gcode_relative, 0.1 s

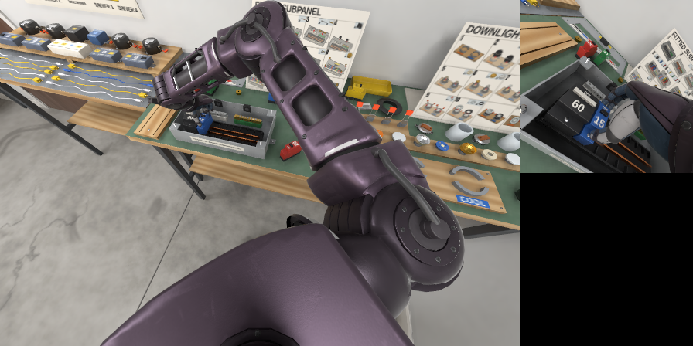R 610 -91 929, 1 -1 -100, 71 -71 1, 45, tips 13 9 105, 20 67 106, 5 67 106, -9 36 47, -18 35 43. Base. Camera 107 -34 1379, 41 -23 -88, -50 -87 0

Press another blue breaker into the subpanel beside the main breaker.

G91 G1 X0.0 Y0.0 Z0.0 A0.0 B0.0 C0.0 S62.4
M100 (ring) 0.0 -0.5 1.6
M100 (little) 0.0 -1.0 1.6
